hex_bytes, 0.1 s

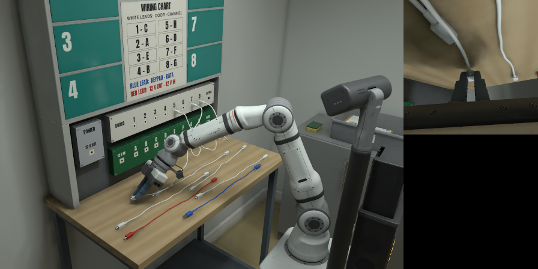R -213 742 1120, -60 74 -30, 44 0 -90, 11. Base. Camera 774, 1 41 91, 100 -2 0

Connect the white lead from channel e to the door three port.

7A07F270888B7FB890FFF800800800
